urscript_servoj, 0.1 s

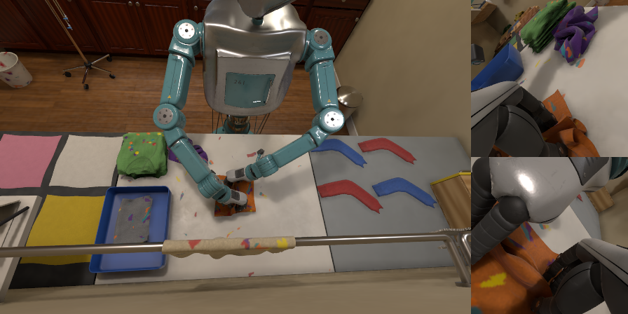R joints 71 17 -78 56 94 -50 -66, 591 -53 17, 19 -1 -98, 4 100 0, 16, tips 16 28 125, 21 66 126, 4 52 126. L joints 77 12 -97 73 95 -40 -34, 479 -59 17, 0 -2 -100, -6 100 -2, 16, tips 15 -26 125, 21 -57 127, 4 -57 126. Torso joints 301. Base. Camera 800 -139 905, -44 9 -89, 4 100 9
servoj([1.2397, 0.2986, -1.3528, 0.9734, 1.6489, -0.8719, -1.1494]) # right
rq_move(213) # right
set_thumb([0.016, 0.028, 0.125]) # right
set_index([0.021, 0.066, 0.126]) # right
set_middle([0.004, 0.052, 0.126]) # right
servoj([1.3479, 0.2142, -1.6856, 1.2740, 1.6547, -0.7043, -0.5971]) # left
rq_move(212) # left
set_thumb([0.015, -0.026, 0.125]) # left
set_index([0.021, -0.057, 0.127]) # left
set_middle([0.004, -0.057, 0.126]) # left
set_torso([0.301])
set_base([0.000, 0.000, 0.0000])

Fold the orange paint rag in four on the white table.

servoj([1.2365, 0.2952, -1.3525, 0.9623, 1.6511, -0.8728, -1.1594]) # right
rq_move(255) # right
set_thumb([0.015, 0.035, 0.124]) # right
set_index([0.021, 0.060, 0.126]) # right
set_middle([0.004, 0.046, 0.125]) # right
servoj([1.3478, 0.2138, -1.6908, 1.2716, 1.6498, -0.7068, -0.5942]) # left
rq_move(243) # left
set_thumb([0.015, -0.032, 0.125]) # left
set_index([0.021, -0.048, 0.125]) # left
set_middle([0.004, -0.051, 0.125]) # left
set_base([0.000, 0.000, 0.0001])
